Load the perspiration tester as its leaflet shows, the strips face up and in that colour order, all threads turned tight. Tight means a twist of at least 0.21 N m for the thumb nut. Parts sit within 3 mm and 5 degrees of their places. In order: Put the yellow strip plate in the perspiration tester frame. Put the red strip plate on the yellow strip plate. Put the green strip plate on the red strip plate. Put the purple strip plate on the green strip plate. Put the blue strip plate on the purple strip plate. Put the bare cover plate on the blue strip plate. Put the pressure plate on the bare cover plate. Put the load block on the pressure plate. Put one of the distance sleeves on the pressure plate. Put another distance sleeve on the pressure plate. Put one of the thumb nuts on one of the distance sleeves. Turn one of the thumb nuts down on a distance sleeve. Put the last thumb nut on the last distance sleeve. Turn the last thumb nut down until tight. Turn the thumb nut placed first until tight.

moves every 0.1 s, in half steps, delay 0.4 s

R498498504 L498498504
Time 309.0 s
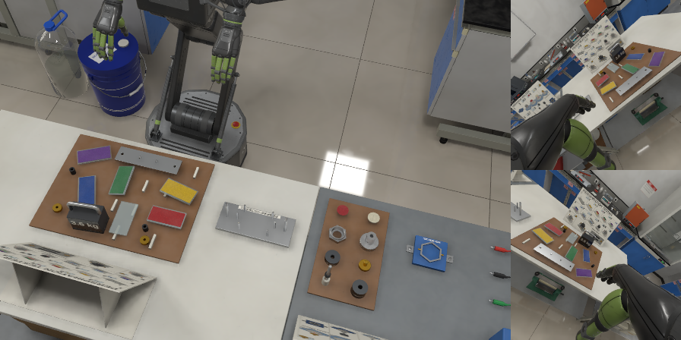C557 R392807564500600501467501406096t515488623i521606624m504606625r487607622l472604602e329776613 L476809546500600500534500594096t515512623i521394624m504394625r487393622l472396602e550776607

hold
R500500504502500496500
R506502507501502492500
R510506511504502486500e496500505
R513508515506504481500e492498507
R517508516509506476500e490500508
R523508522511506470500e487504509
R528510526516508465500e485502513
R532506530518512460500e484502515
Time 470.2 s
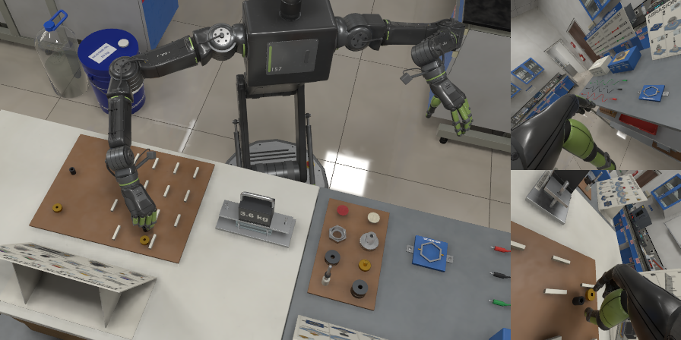C557 R419868436482596480572499430020t515522624i516571626m506544574r490540566l478539560e402809535 L645816495516597480441525577096t515512623i521394624m504394625r487393622l472396602e664806582

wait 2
R498504504
R498512504502500501500
R498522504
R500530504e502502496
R500532504e502502496
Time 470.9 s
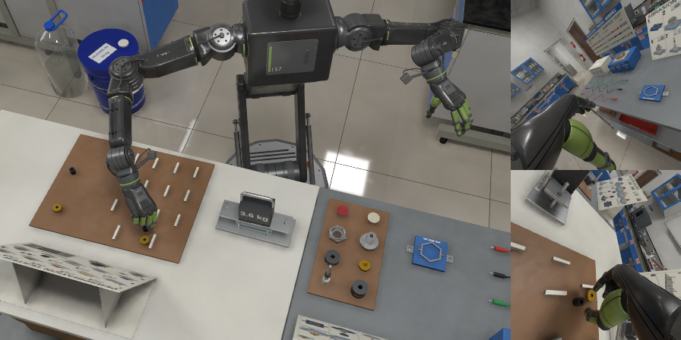C557 R419868436482596480572499430020t515522624i516571626m506544574r490540566l478539560e402809535 L645816495516597480441525577096t515512623i521394624m504394625r487393622l472396602e664806582

R501526503e502506495
R501520503e502504496
R500510500
R500502500
hold
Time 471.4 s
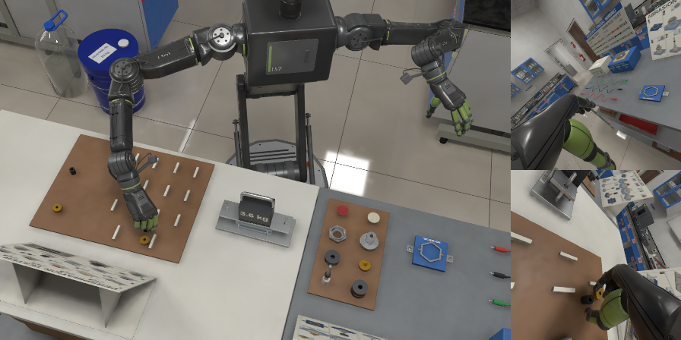C557 R419875437481596481572500430020t515522624i516571626m506544574r490540566l478539560e403809534 L645816495516597480441525577096t515512623i521394624m504394625r487393622l472396602e664806582

hold
Rt500505500i499495500
hold
Ri500494500
Rt500504500i501494500
Ri501494500
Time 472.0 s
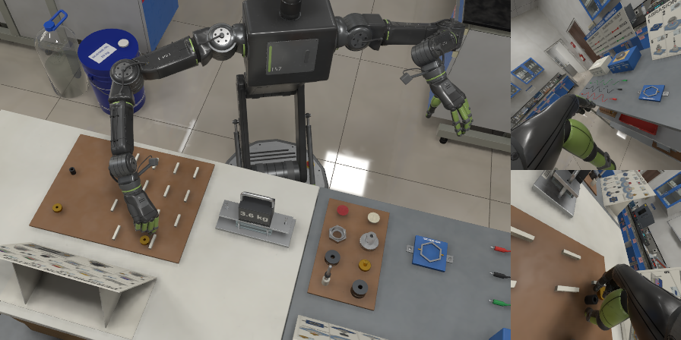C557 R419877437481596480572500430020t515522624i516571626m506544574r490540566l478539560e403810533 L645816495516597480441525577096t515512623i521394624m504394625r487393622l472396602e664806582

Rt500503500i500494500
Rt500503500i500494500
Rt500504500i501494500
Rt500503499i501496498
Rt500508497i501491496m500500498r500500498l501500498
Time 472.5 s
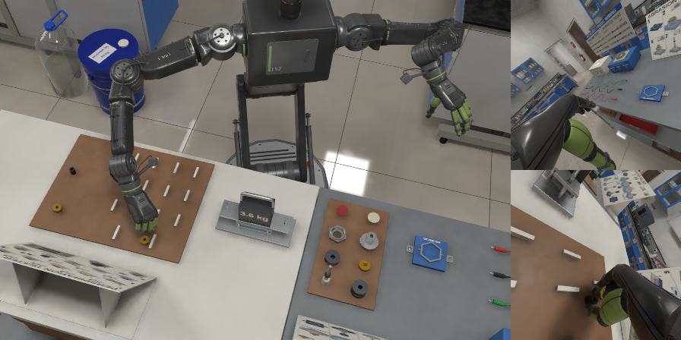C557 R419877437481596481572500430008t515529624i516562626m506544574r490540566l478539560e403810533 L645816495516597480441525577096t515512623i521394624m504394625r487393622l472396602e664806582

Rt501514496i502487495m500500497r500500497
Rt502515496m500500497l501500497
Ri502488496m500500497r500500497
Ri502487495m500500497r500500497l501500498
Rm500500497r500500497l501500498
